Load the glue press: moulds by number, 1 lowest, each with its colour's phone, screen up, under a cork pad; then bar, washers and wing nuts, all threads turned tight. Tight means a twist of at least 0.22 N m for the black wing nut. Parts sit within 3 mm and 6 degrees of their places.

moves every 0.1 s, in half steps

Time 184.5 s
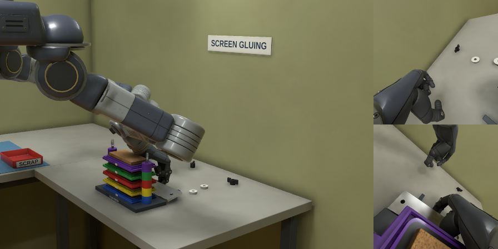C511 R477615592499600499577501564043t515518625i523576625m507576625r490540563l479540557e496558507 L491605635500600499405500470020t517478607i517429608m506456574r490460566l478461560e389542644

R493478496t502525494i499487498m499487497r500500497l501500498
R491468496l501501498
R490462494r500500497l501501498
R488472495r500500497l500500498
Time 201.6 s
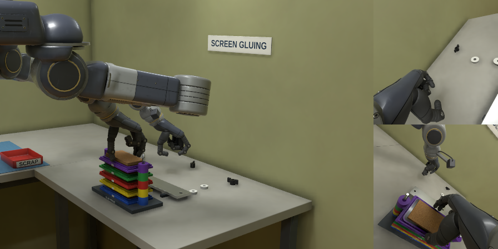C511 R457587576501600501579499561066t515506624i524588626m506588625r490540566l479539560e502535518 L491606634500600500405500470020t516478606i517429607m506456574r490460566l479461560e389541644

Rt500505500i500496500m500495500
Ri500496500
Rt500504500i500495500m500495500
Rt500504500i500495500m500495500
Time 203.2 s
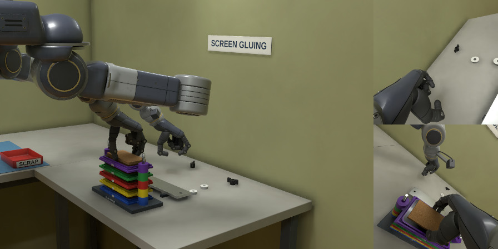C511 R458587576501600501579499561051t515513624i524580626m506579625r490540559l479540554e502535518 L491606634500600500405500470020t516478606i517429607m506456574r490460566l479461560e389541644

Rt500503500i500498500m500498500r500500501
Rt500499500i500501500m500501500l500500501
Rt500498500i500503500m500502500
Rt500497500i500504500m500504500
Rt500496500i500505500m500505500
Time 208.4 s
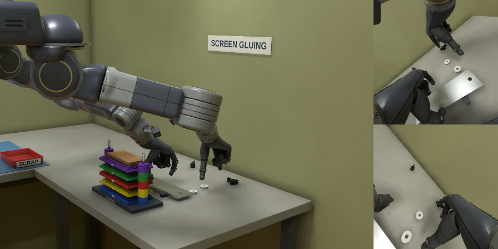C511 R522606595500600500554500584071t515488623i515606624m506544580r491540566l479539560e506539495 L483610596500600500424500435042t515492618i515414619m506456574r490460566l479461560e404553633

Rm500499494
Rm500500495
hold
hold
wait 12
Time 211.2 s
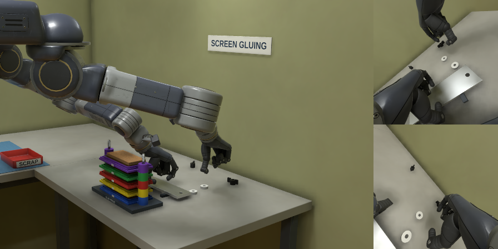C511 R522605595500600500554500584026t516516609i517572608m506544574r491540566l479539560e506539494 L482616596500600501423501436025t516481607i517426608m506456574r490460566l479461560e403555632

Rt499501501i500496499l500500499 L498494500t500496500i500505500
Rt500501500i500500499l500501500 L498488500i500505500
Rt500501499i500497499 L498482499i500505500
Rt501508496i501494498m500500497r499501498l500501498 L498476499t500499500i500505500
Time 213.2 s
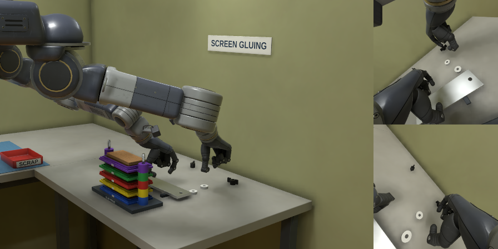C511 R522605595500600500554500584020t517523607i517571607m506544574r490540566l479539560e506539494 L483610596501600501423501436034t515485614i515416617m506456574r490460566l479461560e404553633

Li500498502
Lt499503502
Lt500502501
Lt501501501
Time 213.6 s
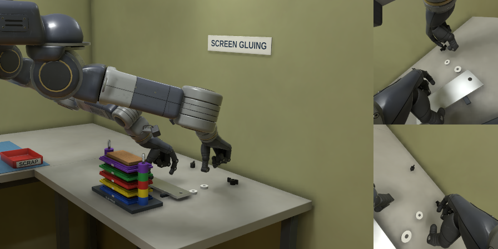C511 R522605595500600500554500584020t517523607i517571607m506544574r490540566l479539560e506539494 L483610596501600501423501436042t515492618i515414619m506456574r490460566l479461560e404552633

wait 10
Lt500501500i500499501m500500501
Lt501505503i502495504m499499512
Lt502511505i505487506m498486535
Lt499516504i507485504m499463546
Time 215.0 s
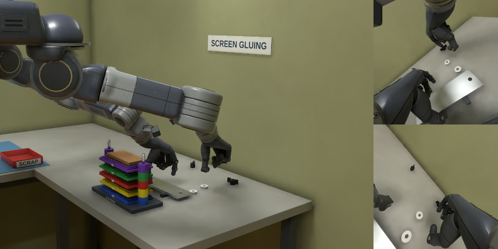C511 R522605595500600500554500584020t517523607i517571607m506544574r490540566l479539560e506539494 L483610596501600501423501436058t516500623i518404624m505452598r490460566l479461560e404553633

Lt498514501i506488501m501443537
Lt500509500i504494500m502455517
Lt500504500i502497500m502473503
Lm501488500
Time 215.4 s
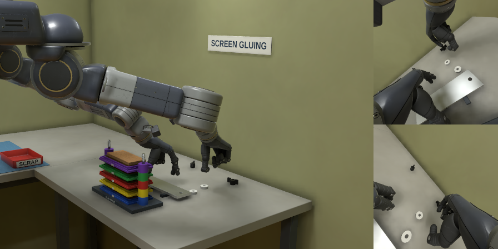C511 R522605595500600500554500584020t517523607i517571607m506544574r490540566l479539560e506539494 L483610596501600501423501436096t515512623i523394624m506399625r490460566l479461560e404553633

Lm500493500
hold
Lt500492502i500508501m500510500
L498498500t500484502i500512501m500512500
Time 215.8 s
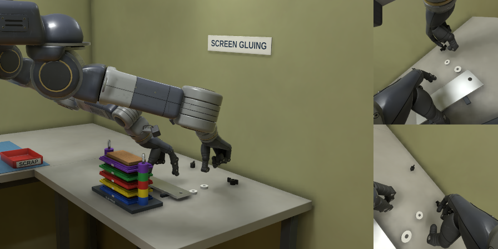C511 R522605595500600500554500584020t517523607i517571607m506544574r490540566l479539560e506539494 L483610596501600501423501436093t515508624i523401626m506399626r490460566l479461560e404553633

L500496500t500485501i500510500m500511500
L502494501t500490500m500511500
L502498501t500494499i500506499m500505500
Li500503500m500505500
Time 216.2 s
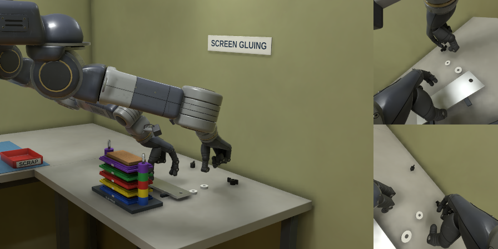C511 R522605595500600500554500584020t517523607i517571607m506544574r490540566l479539560e506539494 L483609597500600501423501436068t515494625i523411626m506411626r490460566l479461560e404552633

L498502499i500504500m500503500
L496504499t500498500i501500500m500502500r500500499l500500499
L496504499t500491500i500504500m500505499r500500498l500500498
L495502497t500498500i500500499m500501500r500500499l500500499
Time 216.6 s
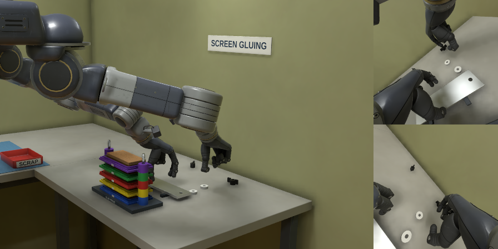C511 R522605595500600500554500584020t517523607i517571607m506544574r490540566l479539560e506539494 L483610597500600501423501436059t515488624i524414626m506415625r490460565l478461559e404553633

Lt500502500i500501500
Lr500500501l500500501
L498500499
hold
hold
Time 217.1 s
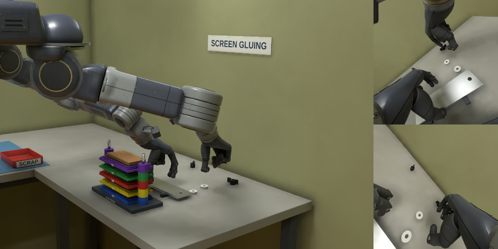C511 R522605595500600500554500584020t517523607i517571607m506544574r490540566l479539560e506539494 L483610596500600501423501436063t515492624i524414626m506414626r490460566l478461559e404553633

hold
L496512499
L495524497
L498526499498498500500e499508496
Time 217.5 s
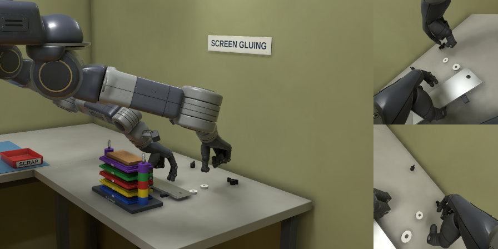C511 R522605595500600500554500584020t517523607i517571607m506544574r490540566l479539560e506539494 L482614596500600501423501436063t515492624i524414626m506414626r490460566l478461560e404554632

L498520499t500496500i500503500m500504500e501504498
L498514500t500495500i500504500m500505500
Lt500495500m500505500
L498502499t500496500i500504500m500505500
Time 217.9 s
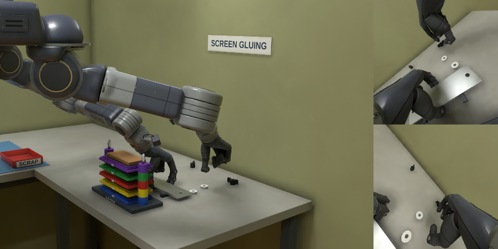C511 R522605595500600500554500584020t517523607i517571607m506544574r490540566l479539560e506539494 L482616596500600500424500435055t515488624i524417626m506418626r490460566l478461560e404555632

L498500499t500496500i500505500m500502500
Lt500501500m500500499
Lt500497500i500501500m500503500
Lt501487498i499505499m500507498r500500498l501500498
Lt501477497i499509499m500511498r500500497
L498494500t502476495i499510498m500511497l501499497
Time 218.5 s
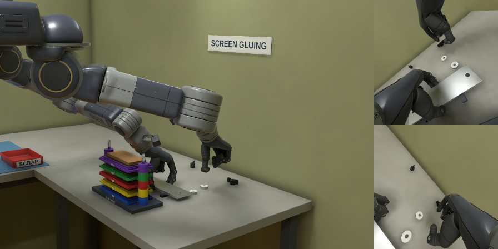C511 R522605595500600500554500584020t517523607i517571607m506544574r490540566l479539560e506539494 L482617596500600500424500435052t515486624i523420625m507420625r490460564l479461558e404555632

L498488500t502475495i499512498m499513497r500500497
L500480500r500500497l501500498
L500472498t501476496l500500498
L498466499m500513497r500500497l500500498
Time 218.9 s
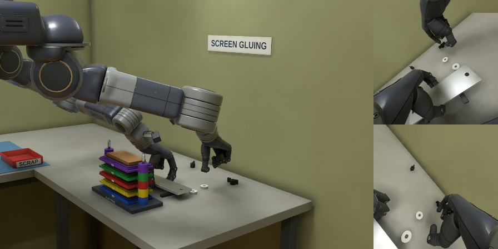C511 R522605595500600500554500584020t517523607i517571607m506544574r490540566l479539560e506539494 L482613596500600500424500435051t515486624i523420625m506420625r490460561l479460555e404554632

L498468499
L498480500r500499497l500499498
L498490500
hold
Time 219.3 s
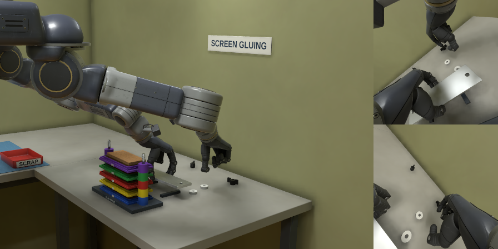C511 R522605595500600500554500584020t517523607i517571607m506544574r490540566l479539560e506539494 L482609596500600500424500435051t515486624i523420625m506420625r490459558l479459553e404553633

Lr499499498l500499498
hold
hold
R496500499500492500500 L496482501r500498499e501488506
R493502498500484500500 L493466506e498480511
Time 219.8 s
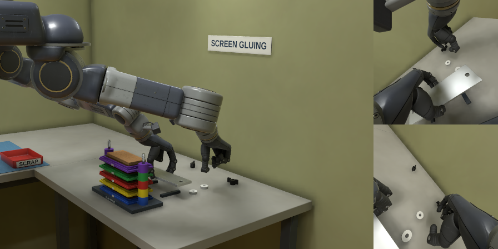C511 R521606595500600500550500587020t517523607i517571607m506544574r490540566l479539560e506539494 L482607596500600500424500435051t515486624i523420625m506420625r490458556l478458551e404552633

R490504494500476498500 L489446507e496474515
R486506493500470500500 L485434508500502500500e496472515
R486506491500466500500 L481430505e494472516
R485506489500464500500 L474430502e492472516
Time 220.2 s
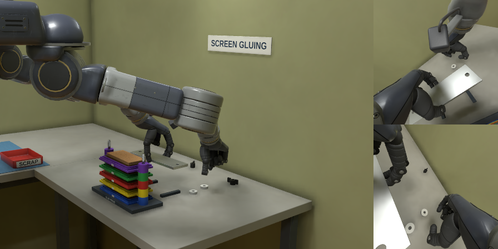C511 R519607593500600500529500596020t517523607i517571607m506544574r490540566l479539560e506539492 L479593598500600500423500436051t515486624i523420625m506420625r490457556l478458551e403546636

R485504487500464500500 L465434498500502500500e488474517
R486504485502466500500 L458438496e485476516
R484504485502466500500 L453442491e487480513
R482504486500464500500 L451446483e492482510
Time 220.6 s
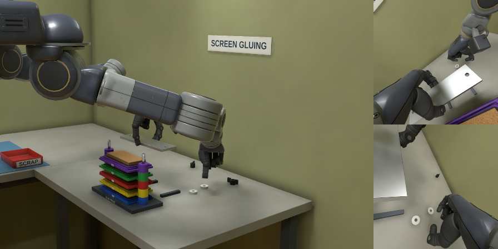C511 R516608590500600500503500600020t517523607i517571607m506544574r490540566l479539560e505542489 L470580596501600500423500437051t515486624i523420625m506420625r490457556l478458551e400541640

R476506487500462500500 L450454473500502500500e501484504
R475506490500464500500 L452460464e512482499
R471510492500464500500 L458468453e528466495
R470512497500466500500 L464474445e542446488
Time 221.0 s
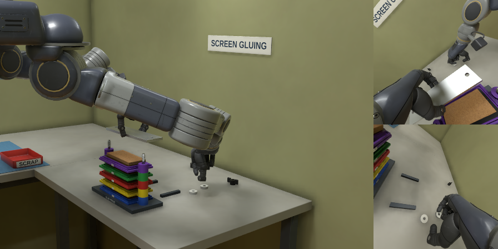C511 R511610588500600500476500597020t517523607i517571607m506544574r490540566l479539560e504546489 L460573588501600500422501437051t515486624i523420625m506420625r490457556l478458551e402536640

R475516498500470500500 L473482441e550432484
R484518500500474500500 L482490443500502502500t500476495i500511499e550436478
R494518499500484500500 L491504453e543452473
R496518499 L496516466e529464483
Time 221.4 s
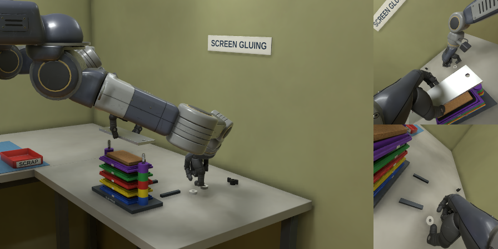C511 R508614588499600500461499592020t517523607i517571607m506544574r490540566l479539560e503549492 L457572577500600501421501438051t514486624i524421625m506420625r490457556l478458551e413523635

R498514499 L498522482e515486492
R498510499e497508503 L497520495e502504500
R498504500e499498506 L496512501
R498500500500500498500e499498506
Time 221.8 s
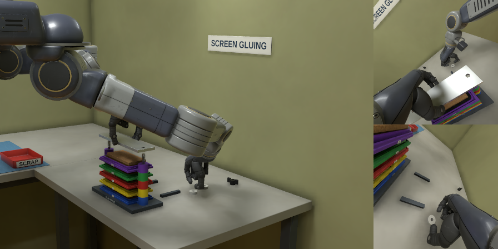C511 R508617588500600500461500592020t517523607i517571607m506544574r490540566l479539560e502550492 L457576576500600501422500438051t514486624i524421625m506420625r490457556l478458551e415522634

Re501500504
L498498499
hold
hold
R498512500 L498502499t502476496
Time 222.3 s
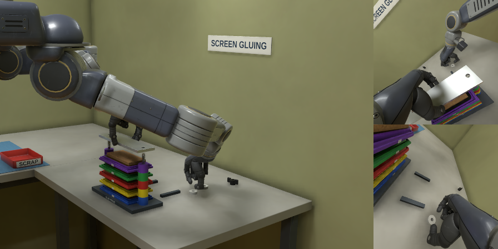C511 R508617588500600500461500592020t517523607i517571607m506544574r490540566l479539560e502550492 L457576576500600500421500438051t514486624i524421625m506420625r490457556l478458551e415522634

R498524500 L498508499
R496526501 L498516500
R498522499t500504500i500496500 L498522500
R498514499t500505500 L498524499500500498500
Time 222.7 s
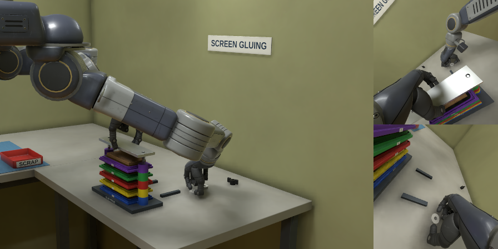C511 R508622589500600500461500592019t517523607i517571607m506544574r490540566l479539560e501553493 L457580576500600500421500438051t514486624i524421625m506420625r490457556l478458551e415524634

R498506499i500495501 L498522499
Ri500495501 L500514500
L500506502t503475495
R500504498t501502500i501495500 L498502500
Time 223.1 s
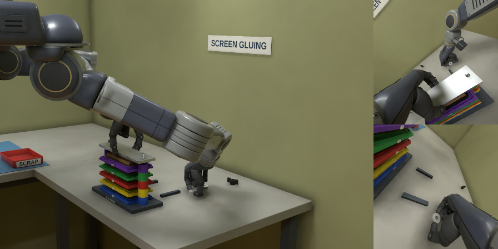C511 R508622589500600500461500592012t517527607i517565608m506544574r490540566l479539560e501554493 L457584576501600500421501438051t515486624i524421625m506420625r490457556l478458551e415527634

Rt500500499i500498499l500500499 L496500501
Rt500505497i501494497m500500497r500500498l500501498 L496498499
R499502496t501509495i502490495r500500497l501500497 L497498495
R499496496t501511496m500500497l501501497 L499500494e505496495
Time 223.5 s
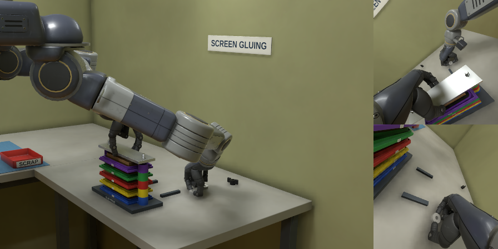C511 R508623589500600500461500592010t517528605i518564607m506544572r490540565l479539558e501554493 L457584576501600500421501438051t515486624i524420625m507420625r490457556l478458551e415527634

R498490499t501511496i502488496m500500497r500500497 L501500498e502492500
R498482499t501511496m500500497r500500497l501500497 L500500500
R498476499t502512495i502488495m500500497l500500498 L498502500
R498470500t501512495m500500497r500500497l500500498 L498504500
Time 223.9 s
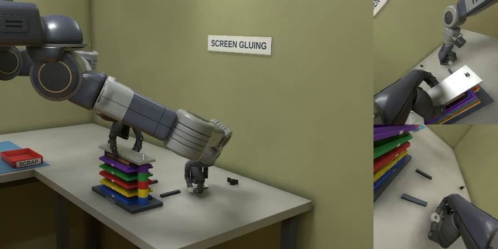C511 R508620588500600500461500592009t517529606i518563608m506544569r491540561l479539555e501553492 L457585576501600500421501438051t515486624i524420625m506420625r490457556l478458551e415526633

R498470500m500500497r500500497l500500498e506482501
R498480499e506484501 L498500499
R498492499m500500497r499501498l500501498
hold
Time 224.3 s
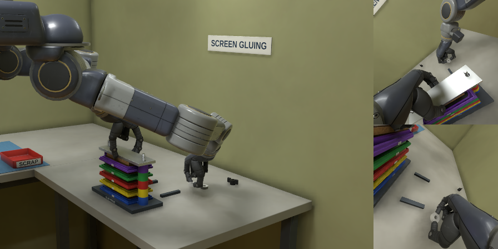C511 R508616588500600500461500592009t517530607i519563608m506544565r491540558l479540553e502550492 L457586576501600500421501438051t515486624i524420625m506420625r490457556l478458551e415527633

hold
Rm500501498r500501499l500501499
hold
L498498500t501482497i499509499m500510498
Rt502512494r500501499 Lt500494500i500503500m500503500
Lt500501500i500499500m500499500
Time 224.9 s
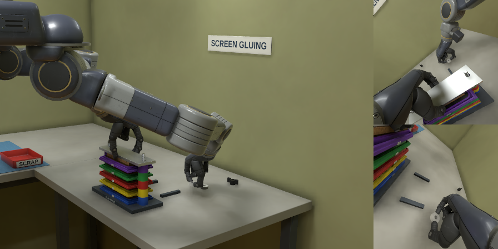C511 R508616588500600500461500592009t517530607i519563608m506545562r490542557l478541551e502550492 L457586576501600500421501438052t515487625i524420626m507420626r490457556l478458551e415527634

L498496499t500502500i500498500m500498500
Lt500503500i500496500m500497500
L498492499t500504500i500496500m500496500
L498486499t500506500i500494500m500494500r500502504l501502502
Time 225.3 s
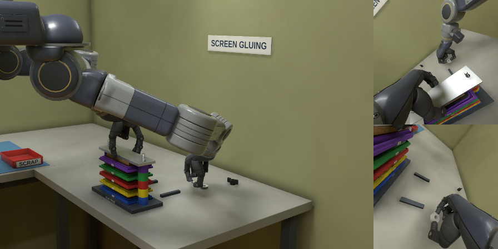C511 R508616588500600500461500592009t518530607i519563608m506545562r490542556l478541551e502550492 L457585576501600500421501438060t515491625i524416626m507416626r490457556l478458551e415526633

L498478500i500496500m500496500r500501503l501502506
L498472500t500502500r500502507l500501504
L498466499r500500504l500501503
L498466499r500500504l500500502
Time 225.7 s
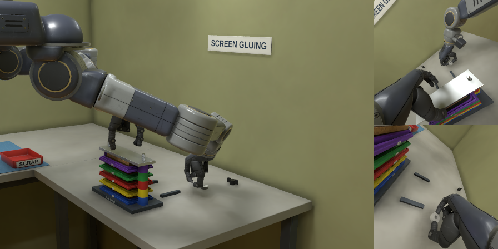C511 R508616588500600500461500592009t518530607i519563608m506545562r490542556l478541551e502550492 L457578576501600500421501438066t515494625i524413626m507413626r490459562l478461556e415524634

L498478499r500500502
Lr500500502l500500502
hold
Lr500500502l500500502
Lr500501501
Lr500501501l501500501
Li499500500
Lt500502500i498497500m499505498
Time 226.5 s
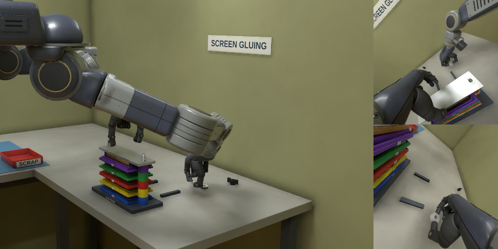C511 R508616588500600500461500592009t518530607i519563608m506545562r490542556l478541551e502550492 L457577576501600500421501438066t515494625i524413626m507413626r490460566l479461559e415523634

Lt500507500i496491500m498519490
Lt500514499i494485499m499539470
Lt500516499i494487499m500537456
Li495491498m502522461
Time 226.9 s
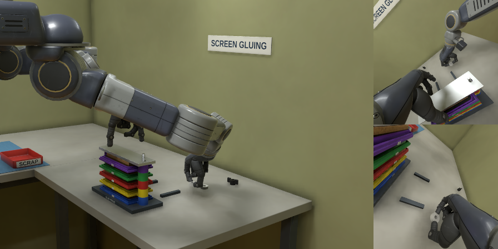C511 R508616588500600500461500592009t518530607i519563608m506545562r490542556l478541551e502550492 L457577576501600500421501438067t515507624i518398625m505451597r490460566l479461559e415523634

Lt500506499
Lm500501492
hold
R498496499 L499498502t500496501i500504500m500500499
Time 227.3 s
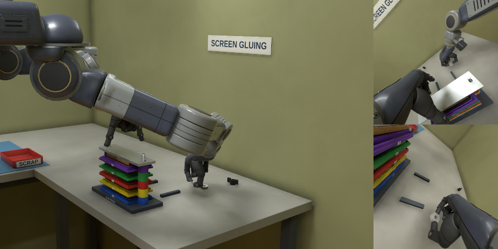C511 R508616588500600500461500592009t518530607i519563608m506545562r490542556l478541551e502550492 L457577576501600500421501438070t515512623i515398625m506457575r490460566l479461559e415523634

R494490491 L507498511500506500500t500488501i500512500
R491480480 L519498520500512500500t500487501e474488519
R484468469 L534498531500518500500t500488499e463486525
R478460462 L544498539500522500500t500490493i500508488e456492529
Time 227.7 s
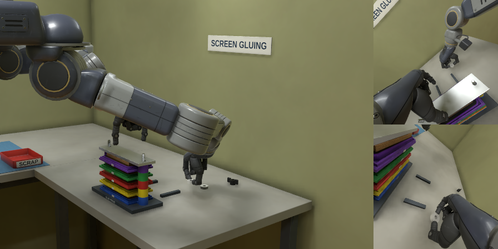C511 R506612585500600500461500592009t518530607i519563608m506545562r490542556l478541551e503548487 L462576580500600500417500445051t515499624i515410625m506457574r490460566l479461559e410521637

R474456459 L552500543500526500500t500488486i500512482e456496529
R471452458 L558502544500528498500t501489484i501511484e460500522
R473450455 L558508546500528498500t501489488i501509492e465504519
R475450455 L556514544500528498500t500497496i500499500e472510513
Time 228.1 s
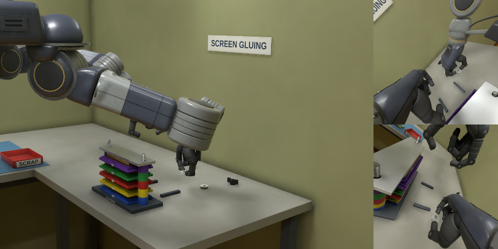C511 R501602575500600500461500592009t518530607i519563608m506545562r490542556l478541551e503543476 L474577590500600500407500463029t516484608i516424608m506457574r490460566l479461559e401521642

R473448457 L555520542500528498500t500495498i500503499m500500498r500500499l500500499e480516509
R471448458 L557526542500528500500t500496499i500503499m500499500r500500501l500501500e491516504
R469450456 L557534540500528500500t500497498m500500499r499500500l500501500e498520500
R467450458 L557538533500530498500t500495498i501506498m500500498r500500498l500500498e505522497
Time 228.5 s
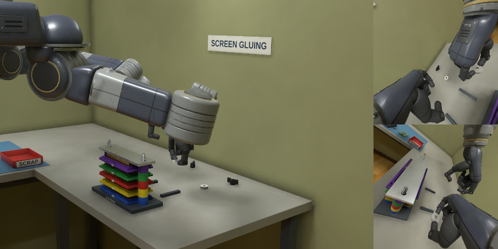C511 R495591566500600500461500592009t518530607i519563608m506545562r490542556l478541551e502537466 L487583599500600500401500483023t516479606i517428607m506456574r490460566l479461559e399524643

R462450464 L558542527500530498500t500501500i500501500m500500501r500500501l500499500
R455452468 L560546520500528500500t500498500i500503500m500501500r500500499l500499500
R451456475 L562550512500528500500t501500501i500498501m500500502r500500501l500500502
R448460482e497476486 L561552504500528498500i500499501
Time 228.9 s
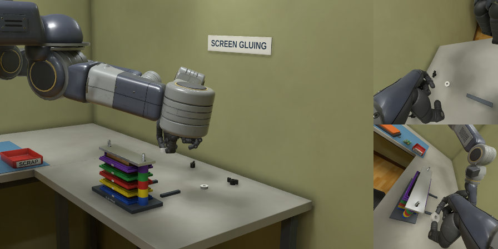C511 R486580559500600500461500592009t518530607i519563608m506545562r490542556l478541551e499532458 L501593604500600500400500505019t516477606i517430607m506457574r490460565l478461559e405530640

R446466488e501474494 L559554496500528498500r500500501
R447474494e503478497 L555554489500528500500
R454488499 L548554484500528500500
R466500502 L537554485500528498500
